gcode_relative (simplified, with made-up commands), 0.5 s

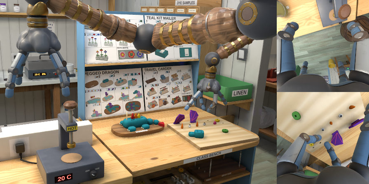R 458 -527 976, 2 0 -100, 88 -47 1, 19, tips 0 -19 179, 146 0 157, 0 19 179, -146 0 157. L 675 449 1258, 0 0 -100, 0 -100 0, 195, tips 0 110 179, 110 0 179, 0 -110 179, -110 0 179. Base. Camera -66 1056 1490, 51 -82 -26, -84 -54 4

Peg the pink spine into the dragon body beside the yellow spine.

T1 G91 G1 X-42.1 Y-39.2 Z-34.6 A0.0 B0.0 C0.0 S19.5
